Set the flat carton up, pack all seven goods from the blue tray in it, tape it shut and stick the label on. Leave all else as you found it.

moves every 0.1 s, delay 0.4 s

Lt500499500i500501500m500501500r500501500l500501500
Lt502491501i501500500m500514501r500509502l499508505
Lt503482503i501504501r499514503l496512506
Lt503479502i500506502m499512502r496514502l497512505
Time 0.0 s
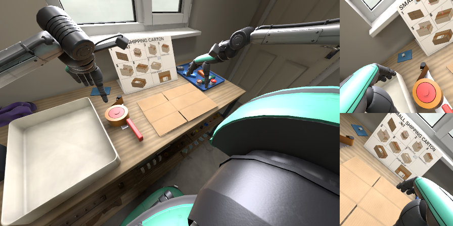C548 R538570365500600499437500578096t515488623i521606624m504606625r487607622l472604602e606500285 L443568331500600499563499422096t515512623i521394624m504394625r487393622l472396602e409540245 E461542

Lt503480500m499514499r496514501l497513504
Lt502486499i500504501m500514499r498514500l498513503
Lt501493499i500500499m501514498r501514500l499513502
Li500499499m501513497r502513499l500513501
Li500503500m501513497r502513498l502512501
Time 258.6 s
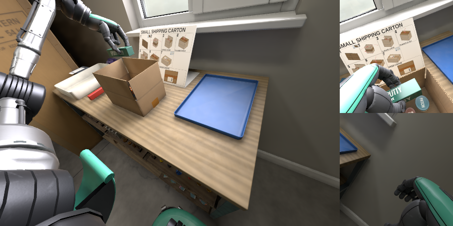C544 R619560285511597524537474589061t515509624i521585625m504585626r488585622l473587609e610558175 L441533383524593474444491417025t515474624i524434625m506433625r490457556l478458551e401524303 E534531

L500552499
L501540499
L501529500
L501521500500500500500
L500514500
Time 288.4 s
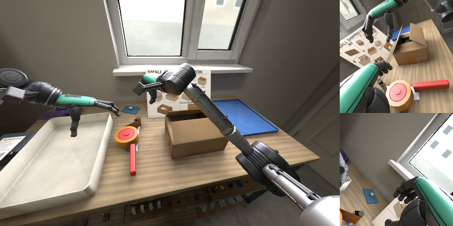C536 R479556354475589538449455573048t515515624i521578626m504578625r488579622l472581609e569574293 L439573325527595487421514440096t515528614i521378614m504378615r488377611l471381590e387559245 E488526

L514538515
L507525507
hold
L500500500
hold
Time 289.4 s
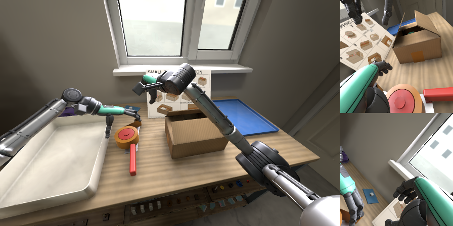C536 R479556354475589538449455573048t515515624i521578626m504578625r488579622l472581609e569574293 L454593340527595486421514440096t515528614i521378614m504378615r488377611l471381590e399566256 E488526

L500523500e501505498
L500521500
L499513500
hold
hold
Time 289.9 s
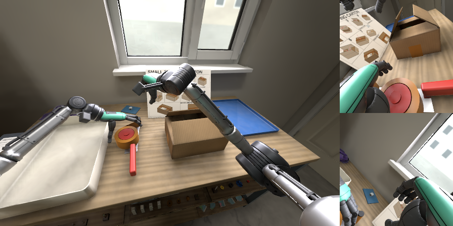C536 R479556354475589538449455573048t515515624i521578626m504578625r488579622l472581609e569575293 L454602341527595486420514441096t515528614i521378614m504378615r488377611l471381590e400570255 E488526

hold
Lt489498502i501505504m500505505r499505505l497504504
Lt491488506i501512505m500510504r498513505
Lt490482507i501513505m500512504r499513505l496505505
Lt488495500i500513504m500513503r500513504l496511508
Lt490498499i500510504m500510503r501513503l497511508
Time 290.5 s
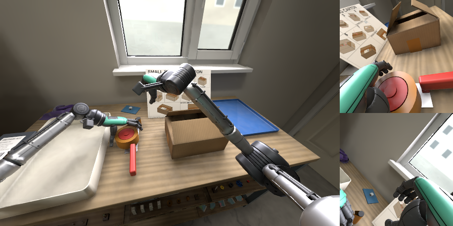C536 R479556354475589538449455573048t515515624i521578626m504578625r488579622l472581609e569574293 L454608341527595486420514441096t515528614i521378614m504378615r488377611l471381590e401571254 E488526

Li499510504m499510503r501513503l499511507
L500501499i499510503m499510503r500513502l502511505
Li498512503m499511502r500513502l503511505
Lm499512501r501513502l503511504
Li499509502r501513501l503511503
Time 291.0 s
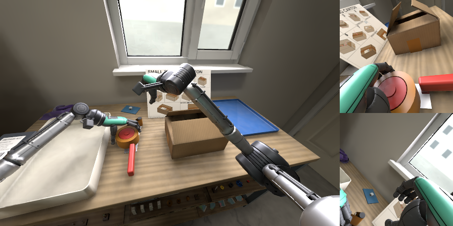C536 R479556354475589538449455573048t515515624i521578626m504578625r488579622l472581609e568574293 L454608341527595486421514441096t497520617i522392620m504392621r487395619l465393600e401571255 E488526

hold
Ll504511502
Lr501511501l504511502
hold
Lt496492502m500509500r501510501l505511501
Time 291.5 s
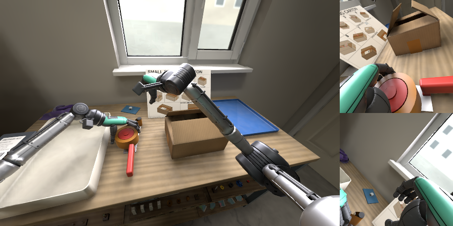C536 R479556354475589538449455573048t515515624i521578626m504578625r488579622l472581609e568574293 L454608341528595487421516441096t497523616i522396622m503396622r486400620l468409608e401571254 E488526

Lt495492502
Li499507502
L500500499
L500487499
L500470499
L500457501
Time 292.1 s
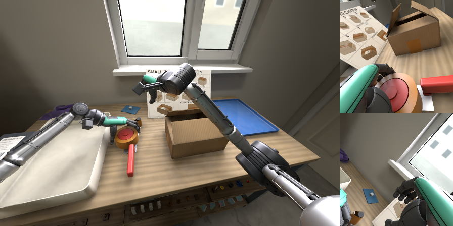C536 R479556354475589538449455573048t515515624i521578626m504578625r488579622l472581609e569574293 L454607341528595487421516441096t498525614i522397622m503398622r486401620l469413608e401571254 E488526

L500456500500499500500
L500468500500493500500
L499482500500485500500
L496490499499480500500
L494490499500477499500
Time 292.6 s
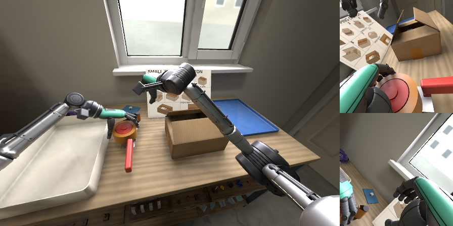C536 R479556354475589538449455573048t515515624i521578626m504578625r488579622l472581609e569574293 L454593341527595486421514441096t499525615i522397622m503398622r486402620l469413608e399566256 E488526

L494490499501476499500e483494482
L493490499500476500500
L492489499500476500500
L491489498500476499500
L490490498500476499500
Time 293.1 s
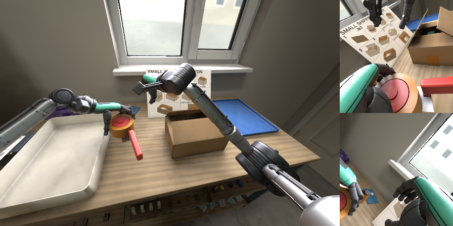C536 R479556354475589538449455573048t515515624i521578626m504578625r488579622l472581609e569574293 L452587341530595496444514419096t499525615i522397622m503398622r486402620l469413608e393565250 E488526

L490489498500475500500
L492490499500475500500
L494489499500476499500
L497490500500476499500
L499489501500476500500
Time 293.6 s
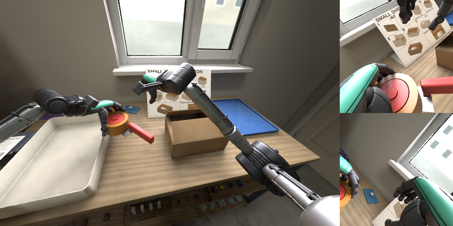C536 R479556354475589538449455573048t515515624i521578626m504578625r488579622l472581609e569574293 L447583341529595509485514402096t499525615i522397622m503398622r486402620l469413608e387562242 E488526

L503490501499476500500
L508490502499475500500
L514491504499475500500e522500530
L518490505500476500500e527498533
L520491505500478500500e530498532
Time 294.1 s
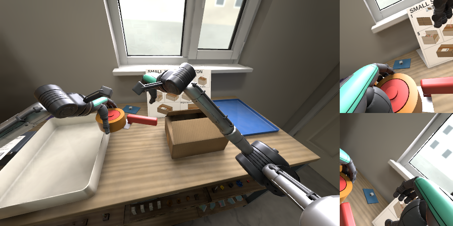C536 R479556354475589538449455573048t515515624i521578626m504578625r488579622l472581609e569574293 L444578342522595522530515406096t499525615i522397622m503398622r486402620l469413608e388562244 E488526

L520492504499481500500e531497530
L514494502499488500500e521497519
L506497500
hold
hold
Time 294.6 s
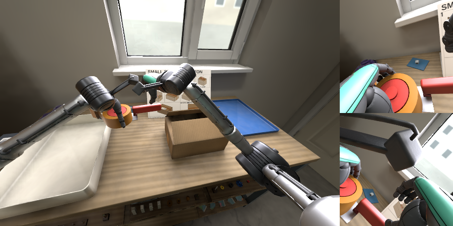C536 R479556354475589538449455573048t515515624i521578626m504578625r488579622l472581609e569574293 L452574344512595529568514428096t499525615i522397622m503398622r486402620l469413608e400563259 E488526

hold
R500512503499501499500
R499525507498502499500
R497531509498503499500
R496531510
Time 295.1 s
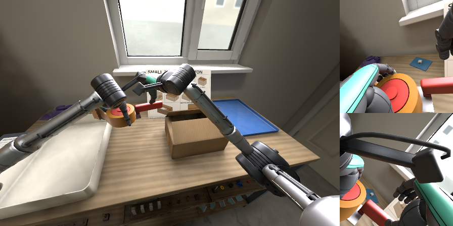C536 R479557354475589538449455573048t515515624i521578626m504578625r488579622l472581609e569575293 L454573345509595529573514433096t499525615i522397622m503398622r486402620l469413608e406562264 E488526

R495530510500501499500
R494529510
R494527509
R495525508
R496521507
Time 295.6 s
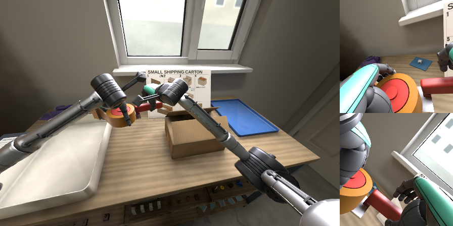C536 R478570358478591536451458576048t515515624i521578626m504578625r488579622l472581609e568578290 L454573345509595529573514433096t499525615i522397622m503398622r486402620l469413608e406562264 E488526

R496519506
R497518505
R497516504
R498509502
R500503500
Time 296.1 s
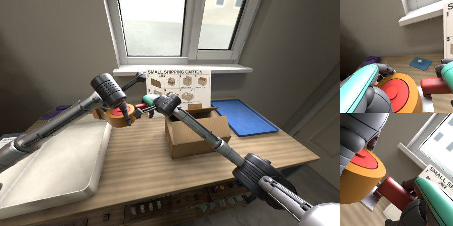C536 R475584363478591536451458576048t515515624i521578626m504578625r488579622l472581609e566582288 L454573345509595529572514433096t499525615i522397622m503398622r486402620l469413608e405562264 E488526

hold
hold
Ri500493500m500493500r500493500l500494500
Ri501492500m499494502r498494502l499488500
Ri501492500m500487496r499487497l499488500
